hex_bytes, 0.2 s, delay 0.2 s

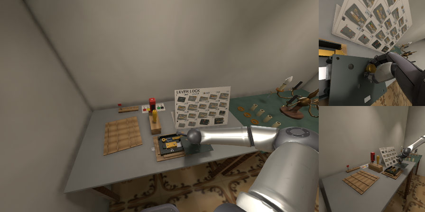R 221 608 344, 6 100 -1, 61 -3 79, 13, tips 12 27 104, 21 53 105, 5 52 105, -8 36 47. Base. Camera 1512, 0 68 73, 100 0 0

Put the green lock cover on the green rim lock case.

94971D7CE7F87CC7D0FFF800800800800800800800800800800800800800800800
